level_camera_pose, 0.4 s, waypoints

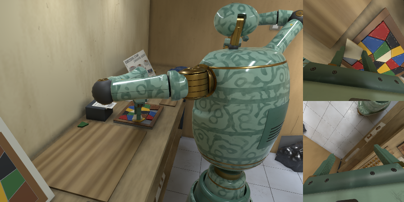R 477 274 1291, 0 100 0, -77 0 -64, 110. L -50 522 1008, -1 100 0, -26 -1 96, 47. Base. Camera 585, 2 40 92, 100 -4 0
R619569573500600500423500436110 L488631502499600500474499596047 B500500500

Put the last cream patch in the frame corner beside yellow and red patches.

L499634506500600500522500598043
